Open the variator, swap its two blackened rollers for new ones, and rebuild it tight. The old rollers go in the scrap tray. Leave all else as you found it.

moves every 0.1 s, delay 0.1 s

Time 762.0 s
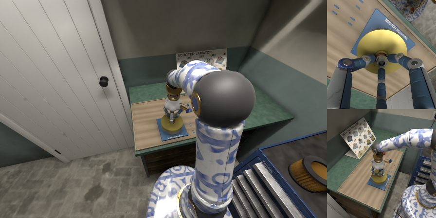C546 R508635361500600500411500454031t500476647i521512646m479512646e521536289 E492547

R500500500499449500500
R500500500500451500500t500503500i498499500m502499500
R500499499500459501500t500505500i496498500m504498500
R500499499500470500500t500505500
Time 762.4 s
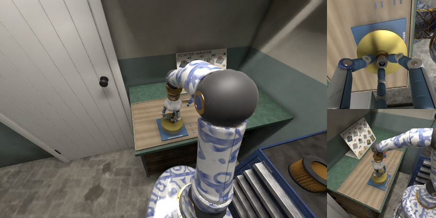C546 R508635361500600500465500406029t500478647i520511646m480511646e522536290 E492547

R500500500500484500500t500505500i496498500m504498500
R500500500500495500500t500505500i496498500m504498500
Rt500505500i496498500m504498500
R500500500t500499500i501500500m504498500
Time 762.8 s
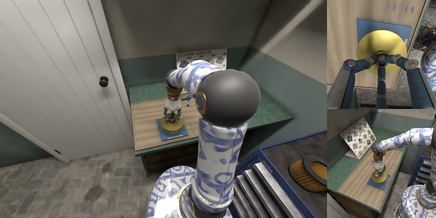C546 R508635361500600500486500401020t500483647i516510647m484509647e523536289 E492547

R500500500500504500500t500505497i494496497m505497497
R500500500500523500500t500510495i488493494m511493494
R500500500500544500500i487493494
R500500500501553500500t500510495i487494493m510493494
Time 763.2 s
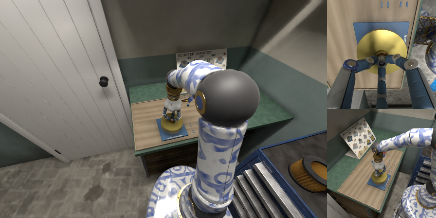C546 R508635361500600500462500407017t500484646i516508646m486509646e523536289 E492547

R500500500501555500500t500511495i486493493m512492493
R500500500500556500500t500512494i484492491m513491492
R500500500500555500500t500513494m514491492
R500499500500555500500
